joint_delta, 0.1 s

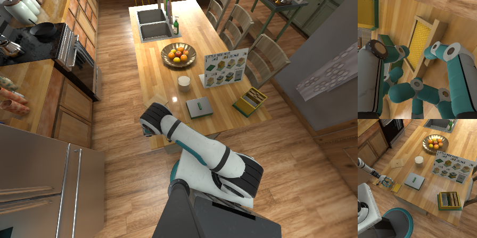R joints -74 76 87 -42 72 24, 314 299 53, 44 -75 -49, 30 64 -70, 41, tips 0 -33 147, 29 -9 147, -13 -17 93, -18 25 147, -30 -10 147. Torso joints 964. Base. Camera -1 209 967, 40 12 -91, 29 -96 0

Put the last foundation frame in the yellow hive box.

R500500500500500500501t500498500i501500500m500500500r500500500l497499500 B500500500
